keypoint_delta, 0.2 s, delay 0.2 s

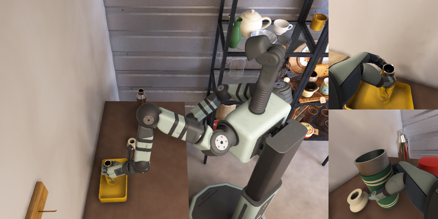R -108 1351 1039, -86 41 -32, -35 -1 94, 68, tips 13 -2 105, 17 82 107, 4 75 107, -10 76 103. L -263 1262 746, -48 60 63, 79 0 61, 32, tips 14 -15 105, 20 -60 105, 6 -59 105, -9 -36 47. Base. Camera 1425, 0 76 66, 100 0 0

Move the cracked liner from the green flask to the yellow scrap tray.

R500501500495500514505500487t499527501i501490502m500488499r500494500 L502494492522500514490500496t498509500i500490500m500488500r500502505 B500500500
